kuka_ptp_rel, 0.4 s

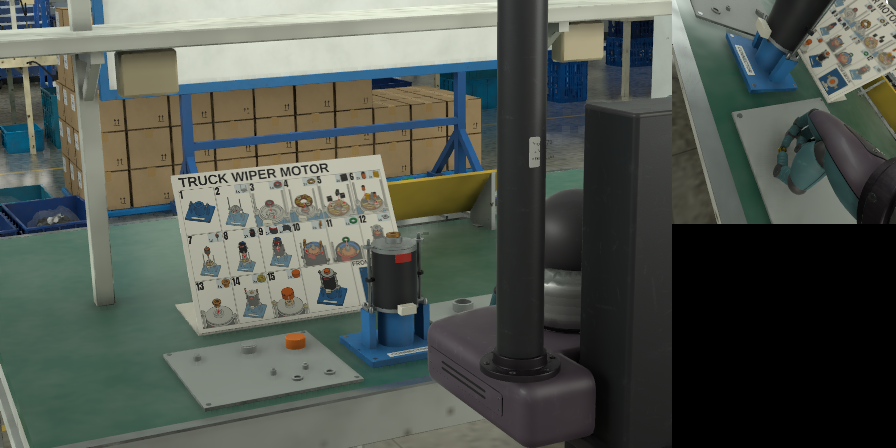R joints 82 80 66 99 -56 32 -44, 499 -180 8, 1 1 -100, 78 63 1, 2, tips 18 34 107, 19 56 108, 7 44 64, -10 42 57, -22 41 52. Torso joints 695. Base. Camera -1074 771 662, 90 -36 -24, -38 -93 -3

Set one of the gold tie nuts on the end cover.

PTP_REL {A1 0.37, A2 -1.21, A3 0.98, A4 0.43, A5 0.96, A6 0.82, A7 0.19}
GRIP(0.3)
